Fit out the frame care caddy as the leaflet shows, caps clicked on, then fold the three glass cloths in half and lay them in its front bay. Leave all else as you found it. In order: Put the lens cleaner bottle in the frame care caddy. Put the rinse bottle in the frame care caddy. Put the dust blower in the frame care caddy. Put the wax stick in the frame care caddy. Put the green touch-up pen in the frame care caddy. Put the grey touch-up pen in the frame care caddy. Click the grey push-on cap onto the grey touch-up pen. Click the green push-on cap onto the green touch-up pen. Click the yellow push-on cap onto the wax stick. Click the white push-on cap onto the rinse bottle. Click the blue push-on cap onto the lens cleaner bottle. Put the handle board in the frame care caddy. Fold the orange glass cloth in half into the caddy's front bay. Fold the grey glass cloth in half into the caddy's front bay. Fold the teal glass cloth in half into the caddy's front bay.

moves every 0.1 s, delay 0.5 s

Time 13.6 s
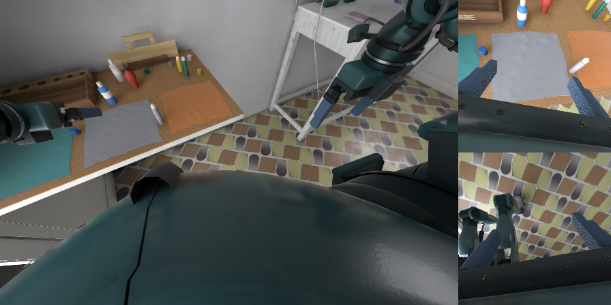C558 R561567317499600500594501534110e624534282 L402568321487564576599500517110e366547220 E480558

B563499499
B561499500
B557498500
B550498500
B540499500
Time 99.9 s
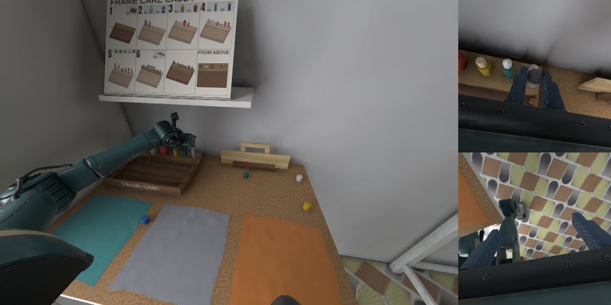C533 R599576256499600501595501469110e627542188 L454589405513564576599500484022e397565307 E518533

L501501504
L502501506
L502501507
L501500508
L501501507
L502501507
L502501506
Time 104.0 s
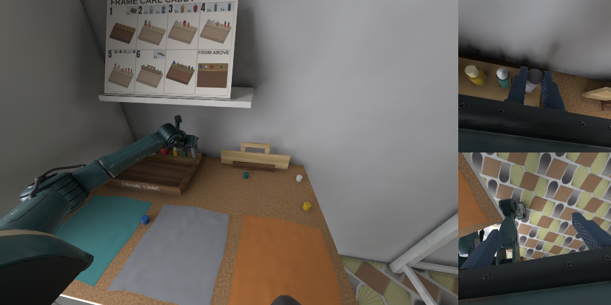C533 R599576256499600501595501469110e627542189 L455594411514564576598499483022e401568310 E518533

L500507500
L500508500
hold
hold
L500506500
L500504500
L500502500
L500500500
L500498500
L500497500
L500496500
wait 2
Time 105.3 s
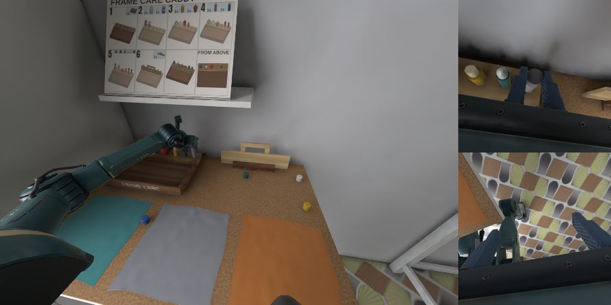C533 R599576256499600501595501469110e627542188 L455594411514564576598499483022e401568310 E518533

hold
L500501500
L500502500
L500503500
hold
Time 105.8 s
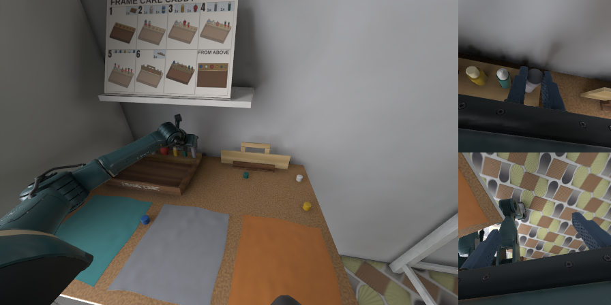C533 R599576256499600501595501469110e627542188 L455593411514564575598499483022e401567310 E518533

L500501500
hold
hold
L500500500500500500510
hold
hold
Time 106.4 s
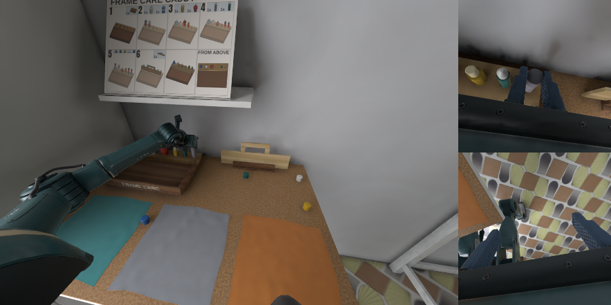C533 R599576256499600501595501469110e627542188 L455594411514564575598499483022e401567310 E518533

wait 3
L499499491
L498497482
L504497477500502500500
L514499476500505500500
L526503477500508500500
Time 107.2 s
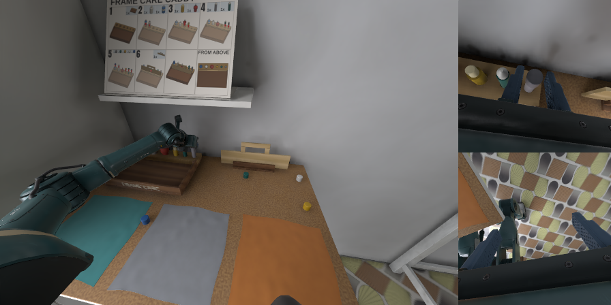C533 R599576256499600501595501469110e627542188 L455594411514564575598499483032e401567310 E518533

L536506479500509500511
L541507481500510501500
L541508482500511501500
L540508483500511500500
L539509484500511500500e512506506
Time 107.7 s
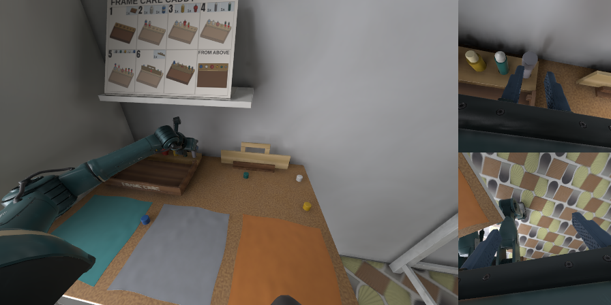C533 R599576256499600501595501469110e627542188 L459593401518564575598499478032e396567306 E518533

L540510485500510500500e514506507
L540511488500509500500
L539513491500509500500
L539515493500509500500
L540516493500508500500
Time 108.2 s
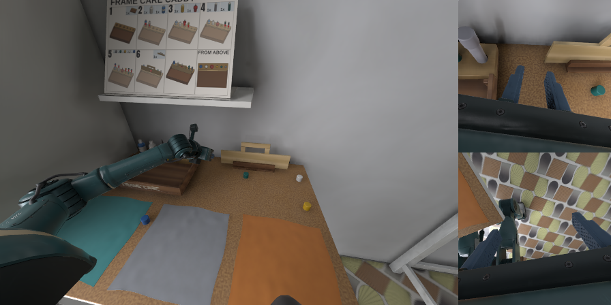C533 R599576256499600501595501469110e627542188 L480597390531564570591500459039e403572309 E518533

L539516494500508500500
L535513495500508500500
L529511495500506500500
L521508496500504499500
L514506498500503499500
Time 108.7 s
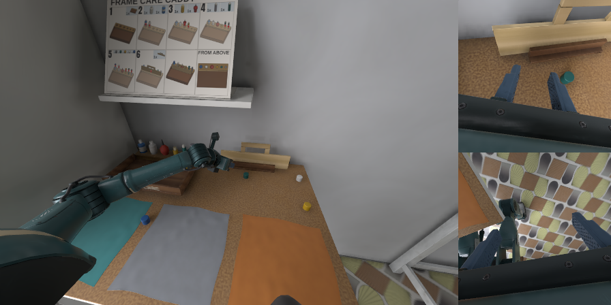C533 R599576256499600501595501469110e627542188 L502604385542564564583500444043e414577313 E518533

L506503499
hold
hold
L500501500
L500504500
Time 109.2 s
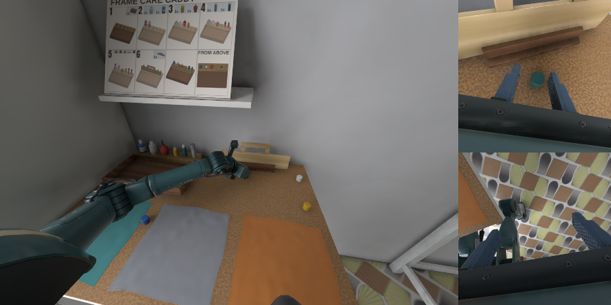C533 R599576256499600501595501469110e627542188 L517611382550564559576500435043e424581315 E518533

L501505500
L501506501
L500506501500500501500
L500506500
L500506500
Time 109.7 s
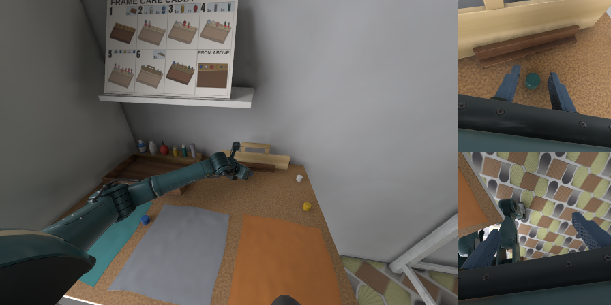C533 R599576256499600501595501469110e627542188 L519612382550564558576500435043e424581315 E518533

L500506500
L500504500
hold
hold
hold
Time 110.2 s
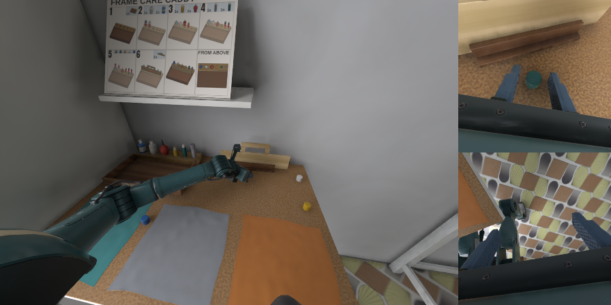C533 R599576256499600501595501469110e627542188 L519615382550564558576500435043e425582315 E518533

L500500500500500500460
L500500500500500500460
L500500500500500500462
hold
hold
hold
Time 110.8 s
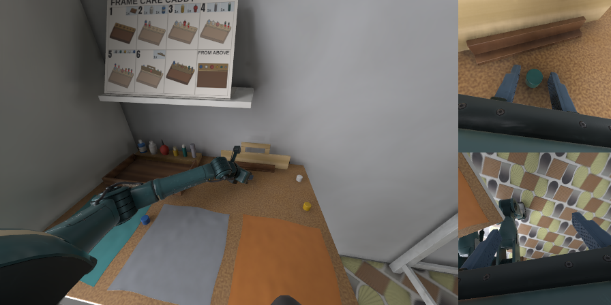C533 R599576256499600501595501469110e627542188 L519616382550564558576500435038e425583315 E518533

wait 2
L499492499e497493503
L497483498
L490477498500499500500
L483475499500497500500
L472476503500494500500
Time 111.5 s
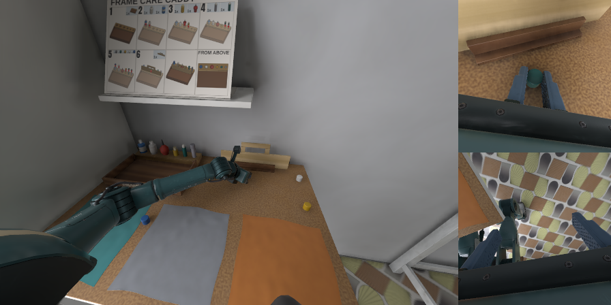C533 R599576256499600501595501469110e627542188 L519616382550564558576500435022e425583315 E518533

L465480505500492500500
L462483506500491500500
L462484506499491500500
L463484507500492500500
L463484507500492500500
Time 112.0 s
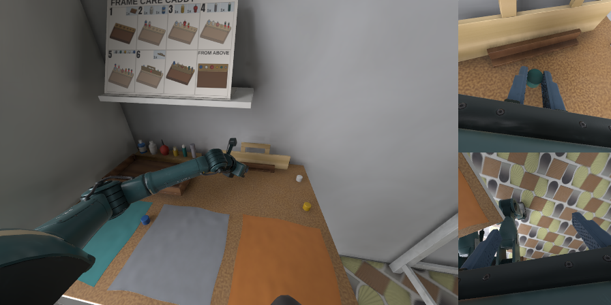C533 R599576256499600501595501469110e627542188 L511605382547564561579501439022e418578315 E518533

L462486507500491500500
L462488509500491500500
L462492511500492500500
L461494512500492500500e483488492
L461497513500492501500
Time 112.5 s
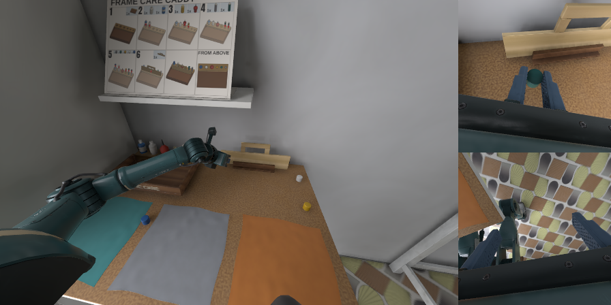C533 R599576256499600501595501469110e627542188 L491595386537564567588500452022e406573311 E518533

L461497514500493501500
L461497513500493500500
L460497514500492500500
L461497516500492500500
L464498518500493500500
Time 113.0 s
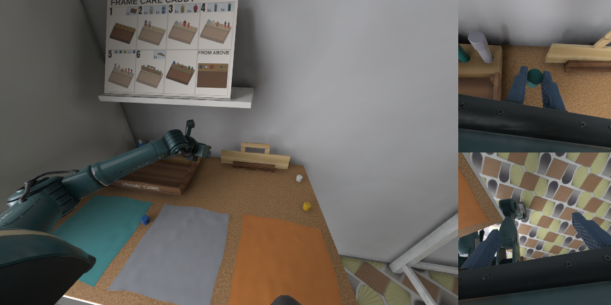C533 R599576256499600501595501469110e627542188 L469591392526564572594500466022e396567306 E518533

L472499519500495500500
L481500518500497500500
L488500516
L493500511
L496500506
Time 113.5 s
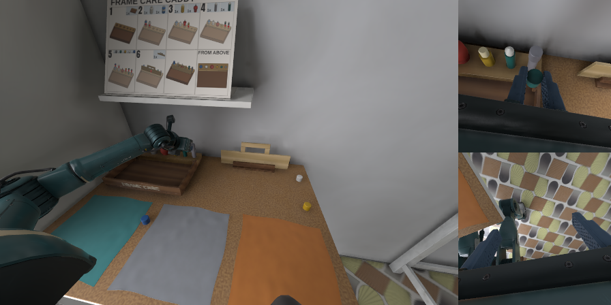C533 R599576256499600501595501469110e627542188 L449590400516565575598500479022e391563302 E518533

hold
hold
hold
L501500502
L501501505
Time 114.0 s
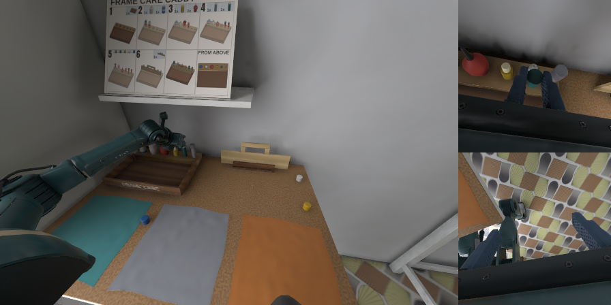C533 R599576256499600501595501469110e627542188 L442590407514565575598500482022e392563304 E518533

L502501508500499500500
L502500509
L502500509
L501500508
L501501506
L500500504
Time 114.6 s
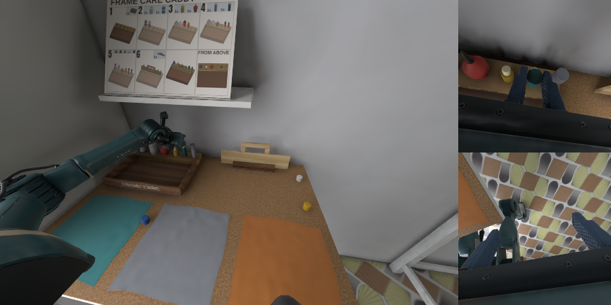C533 R599576256499600501595501469110e627542188 L442590409513565575598500482022e394564305 E518533

hold
hold
hold
L501500500
L501501500
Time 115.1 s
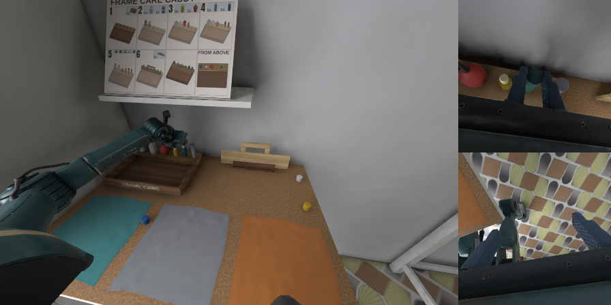C533 R599576256499600501595501469110e627542188 L443590413513565575598500483022e397565308 E518533

L500502500
L500504500
L500505500
L500506500
L500506500
L500506500
L500505500
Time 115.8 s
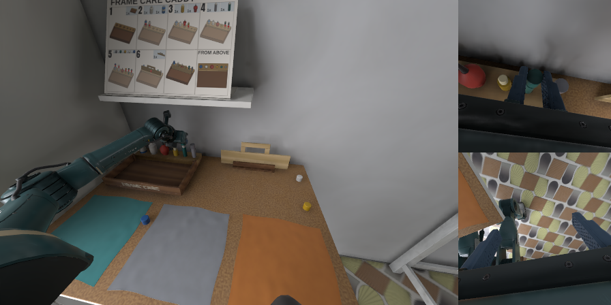C533 R599576256499600501595501469110e627542188 L443590413513565575598500483022e397565308 E518533

L500505500
L500505500
L500507500
L500509500500500501500
L499511500
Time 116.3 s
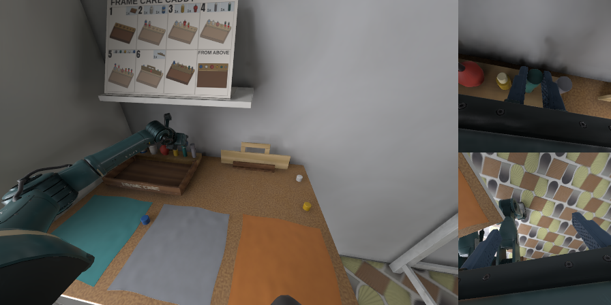C533 R599576256499600501595501469110e627542188 L443594413513565575599500483022e397566307 E518533

L500500501499500500500
hold
L500501501
hold
hold
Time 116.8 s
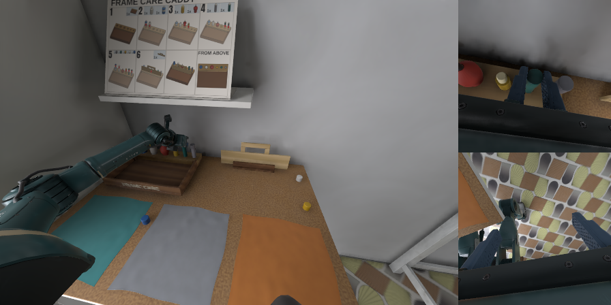C533 R599576256499600501595501469110e627542189 L443594413513563577598501483022e397567307 E518533

hold
L500501499499500500510
hold
hold
hold
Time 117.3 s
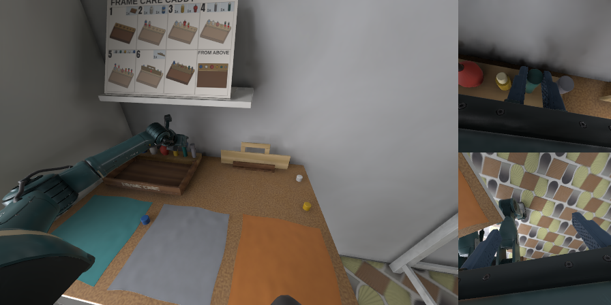C533 R599576256499600501595501469110e627542188 L443594413513564576598501483022e397566307 E518533

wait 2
L498498491
L498496481
L503496474500502500500
L512498472500505500500
L525502473500508500500
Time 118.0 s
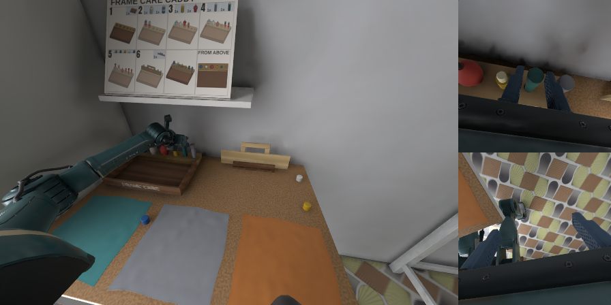C533 R599576256499600501595501469110e627542188 L443594413513564575598500483032e397566307 E518533

L536504476500510500512
L541506478499511500500
L541506478499511500500
L541506478500512500500
L540506479500512500500
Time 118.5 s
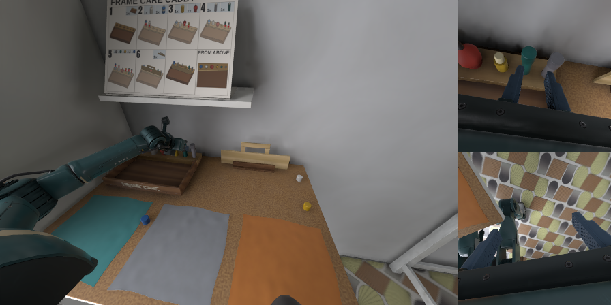C533 R599576256499600501595501469110e627542188 L448593400518564575597501476032e390565301 E518533

L541506479500512500500e509506506
L541506479500511500500e510505507
L541505479500511499500
L540506479499511499500
L541506480499511500500
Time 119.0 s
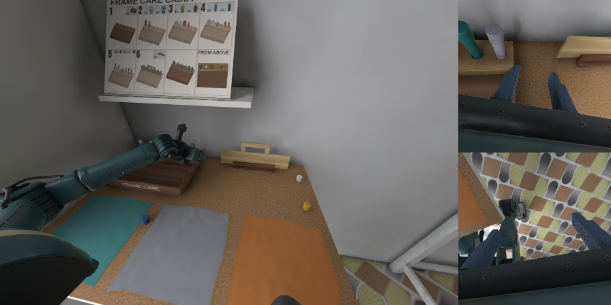C533 R599576256499600501595501469110e627542188 L470596388533564569590501456044e394569303 E518533

L541506481500510500500
L542506481500510500500
L541506481500510500500
L541506481500510500500
L540506481500509500500
